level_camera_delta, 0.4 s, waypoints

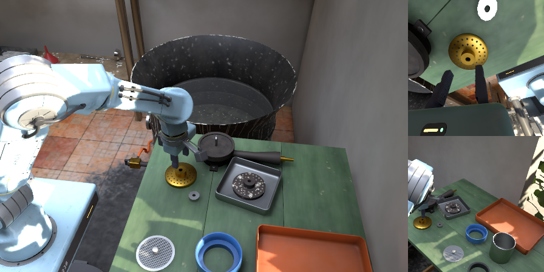R -74 685 648, 0 100 -1, -48 -1 -88, 44. Camera 759, 0 67 74, 100 0 0

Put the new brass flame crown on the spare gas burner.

R501547502500500500500
